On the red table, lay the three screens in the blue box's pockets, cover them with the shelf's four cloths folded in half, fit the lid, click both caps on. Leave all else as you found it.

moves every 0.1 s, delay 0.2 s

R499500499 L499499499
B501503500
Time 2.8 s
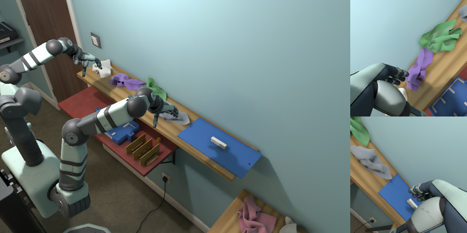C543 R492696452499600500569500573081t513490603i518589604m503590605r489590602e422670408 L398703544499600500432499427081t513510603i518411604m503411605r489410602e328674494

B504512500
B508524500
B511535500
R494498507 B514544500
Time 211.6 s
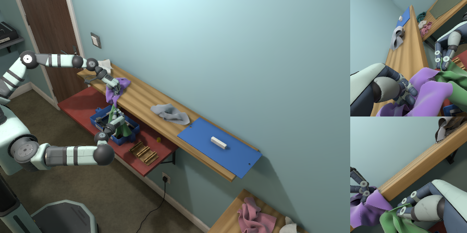C543 R425759533475500597597500525000t514535606i519542606m504541607r490538603e431726431 L420747554513599497406514531000t509440595i516462599m505470599r491466599e322691551

Ri496479489
hold
R501500501
R501500499
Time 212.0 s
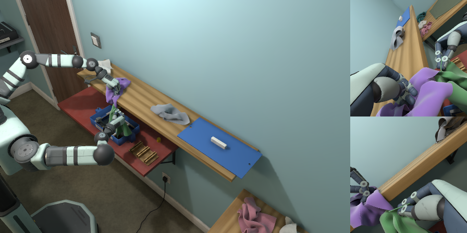C543 R425759533475500597597500525000t513537605i518542606m503540606r490538603e431726431 L420747554513599497406514531000t509440595i516462599m505470599r491466599e322691551

R501500497
R502500497
R502500497
R502499497
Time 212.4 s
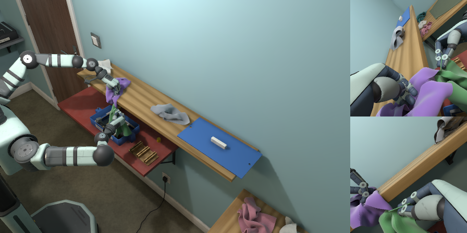C543 R425759532475500597597500525000t513537605i519542606m503540606r490538603e431726430 L420747554513599497406514531000t509440595i516462599m505470599r491466599e322691551

R502499497
R502500497
R502500497
R502500497
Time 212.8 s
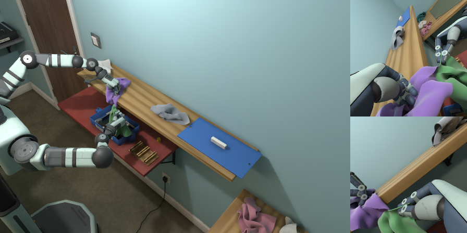C543 R426758530475500597597500525000t513537605i519542606m503540606r490538603e431725427 L420747554513599497406514531000t509440595i516462599m505470599r491466599e322691551

R502500497
R502499497
R502499497
R502500497
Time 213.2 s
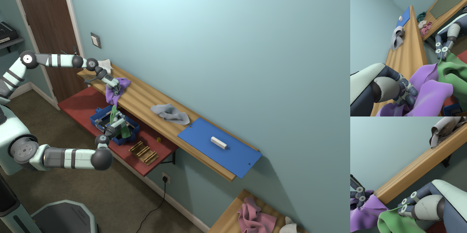C543 R427758527475500597597500525000t513537605i519542606m502540606r490538603e431725424 L420747554513599497406514531000t509440595i516462599m505470599r491466599e322691551

R502500497500500501500
R502500497
R502500496
R503500496
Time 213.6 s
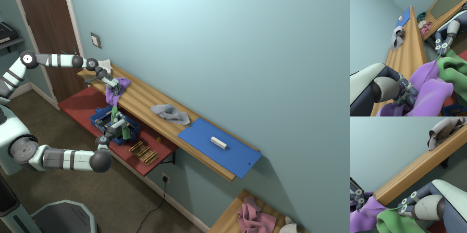C543 R428757525475500597597500525000t513537605i519542606m502540606r490538603e430725421 L420747554513599497406514531000t509440595i516462599m505470599r491466599e322691551

R502499497
R502500497
R503500496
R503500495
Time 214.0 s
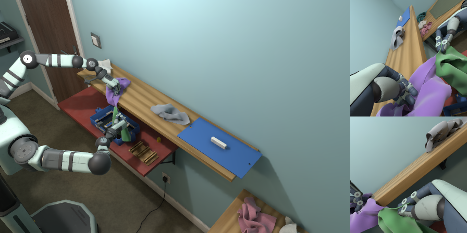C543 R429757523475500597597500525000t513537605i519543606m502540606r490538603e430724418 L420747554513599497406514531000t509440595i516462599m505470599r491466599e322691551

R503501495
R504501494
R500501502
R500503503
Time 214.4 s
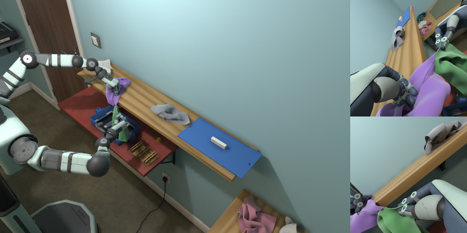C543 R429756521475500597597500525000t513538605i519543606m502540606r490538603e429724416 L420747554514599497406514531000t509440595i516462600m505470599r491466599e322691551

hold
hold
hold
hold
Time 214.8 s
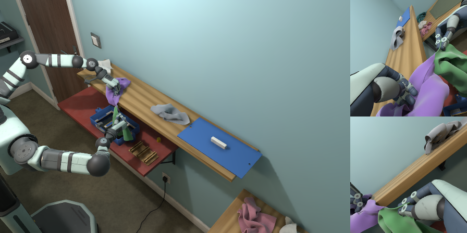C543 R429756522475500597597500525000t513538605i519543606m502540606r490538603e429724416 L420747554513599497406514531000t509440595i516462600m505470599r491466599e322691550

hold
hold
hold
hold
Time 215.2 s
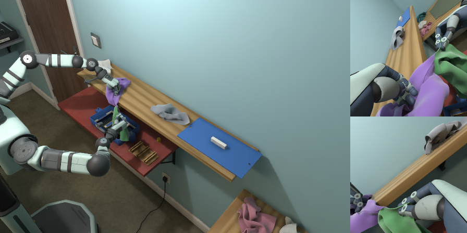C543 R429756522475500597597500525000t513538605i519543606m502540606r490538603e429724416 L420747554514599497406514531000t509440595i516462600m505470599r491466599e322691550

hold
hold
hold
hold
